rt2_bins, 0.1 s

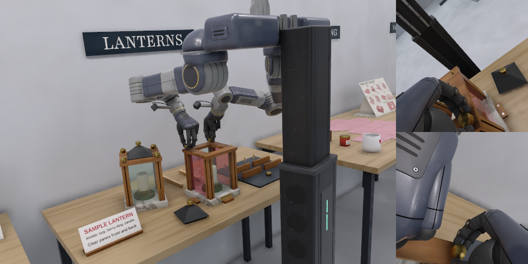R 399 -149 225, 1 1 -100, 89 -45 0, 16, tips 14 31 124, 24 62 125, 6 63 125, -10 43 56, -22 42 51. L 422 -22 225, 0 0 -100, 99 -14 0, 16, tips 16 -31 124, 24 -62 125, 6 -62 125, -10 -42 56, -22 -42 51. Base. Camera -525 884 591, 68 -70 -23, -73 -68 -8

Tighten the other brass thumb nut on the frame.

0 128 129 128 127 129 130 248 127 123 130 129 130 129 128 131 129 128 128 128 128 128 128 128 128 128 128 128 128 250 129 135 130 129 123 129 128 126 129 128 128 128 128 128 128 128 128 128
